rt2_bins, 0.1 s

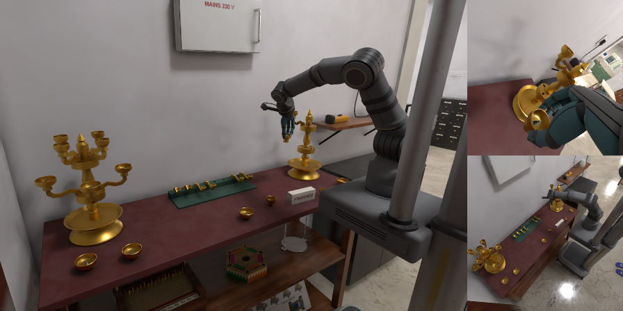R 475 60 243, 2 -1 -100, 38 -92 2, 30, tips 13 17 105, 20 60 105, 5 59 105. Base. Camera -350 845 523, 80 -51 -32, -53 -85 1

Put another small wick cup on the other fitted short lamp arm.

0 129 112 140 128 127 118 205 128 128 128 128 128 128 128 128 128 128 128 128
